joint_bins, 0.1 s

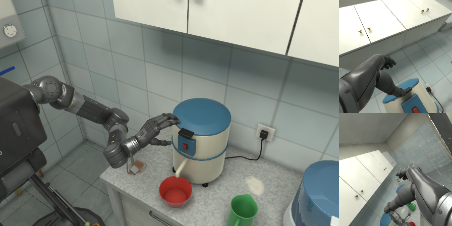R joints 113 54 -28 128 -96 74 -54, 271 -109 1471, 24 97 -10, 95 -22 22, 96, tips 15 -12 123, 21 106 124, 4 106 125, -13 107 122, -28 104 102. L joints 31 37 -40 115 -62 -103 67, 490 382 1040, 47 80 -38, -19 -33 -93, 84, tips 15 3 125, 21 -96 126, 4 -96 125, -13 -96 122, -28 -96 106. Torso joints 282. Camera 874 -232 1711, -42 66 -62, 85 53 -2

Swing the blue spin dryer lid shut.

done
